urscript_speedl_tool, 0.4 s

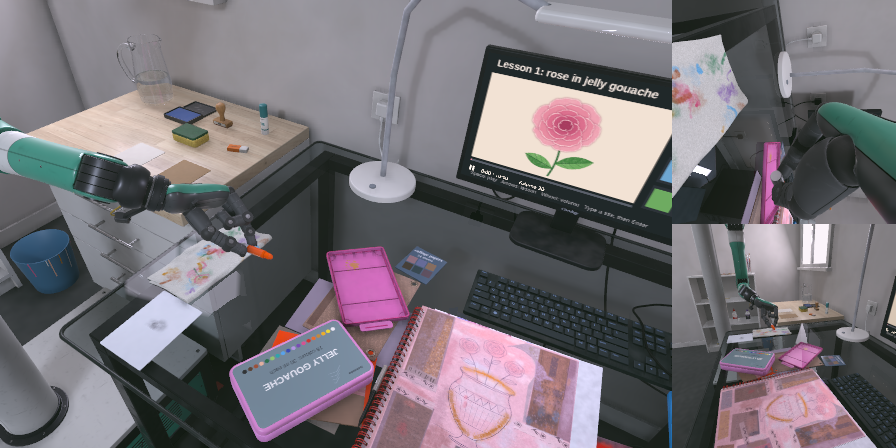R -162 571 640, 67 63 -40, 57 -8 82, 0, tips 22 44 153, 24 72 155, 9 55 79. Camera 1411, 2 63 78, 100 -2 0

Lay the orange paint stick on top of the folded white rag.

speedl(in_tool([0.191, -0.015, -0.120, -0.18, 0.02, -0.08]), a=5)
rq_move(254)
set_thumb([0.000, 0.000, 0.000])
set_index([0.000, 0.000, 0.000])
set_middle([0.000, 0.000, 0.000])
